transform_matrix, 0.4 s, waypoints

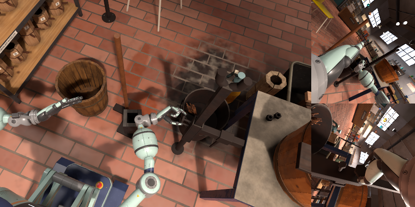R 719 -416 638, -2 -100 -3, 98 -3 22, 23, tips 15 21 124, 14 74 125, 7 44 64, -10 41 57. L 468 46 800, -10 -100 0, -99 10 3, 28, tips 55 -104 75, 26 -140 101, 5 -154 102, -18 -145 97. Camera 291 -354 1719, 39 8 -92, 36 -93 7
right matrix: 0.217 0.976 -0.023 0.719 0.027 -0.029 -0.999 -0.416 -0.976 0.217 -0.033 0.638; gripper: 0.023; thumb: 0.015 0.021 0.124; index: 0.014 0.074 0.125; middle: 0.007 0.044 0.064; ring: -0.010 0.041 0.057
left matrix: 0.027 -0.995 -0.099 0.468 0.002 0.099 -0.995 0.046 1.000 0.026 0.004 0.800; gripper: 0.028; thumb: 0.055 -0.104 0.075; index: 0.026 -0.140 0.101; middle: 0.005 -0.154 0.102; ring: -0.018 -0.145 0.097

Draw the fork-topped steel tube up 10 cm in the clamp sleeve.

right matrix: 0.220 0.975 -0.024 0.719 0.025 -0.030 -0.999 -0.416 -0.975 0.219 -0.031 0.640; gripper: 0.009; thumb: 0.018 0.051 0.114; index: 0.019 0.044 0.115; middle: 0.007 0.045 0.063; ring: -0.010 0.042 0.056
left matrix: 0.027 -0.995 -0.099 0.468 0.002 0.099 -0.995 0.047 1.000 0.026 0.004 0.800; gripper: 0.029; index: 0.027 -0.143 0.098
